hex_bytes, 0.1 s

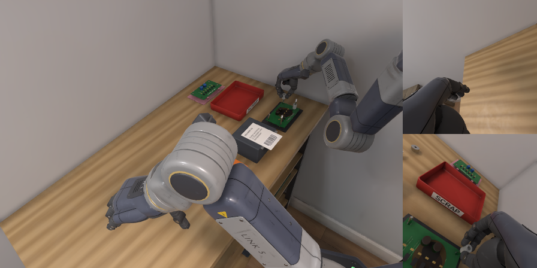R 280 631 817, 0 100 0, -76 0 65, 5, tips 16 37 124, 24 57 125, 6 57 125, -10 40 60, -21 39 54. L -123 420 214, 0 100 0, 96 0 -28, 96, tips 15 12 123, 21 -106 124, 4 -106 125, -13 -107 122, -28 -104 102. Base. Camera 697, -6 71 70, 100 9 0

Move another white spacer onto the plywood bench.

88587179F800800800FFF800800800800800800800800800800800800800800800800800800800800800000800800800800800800800800800800800800800800800800800800
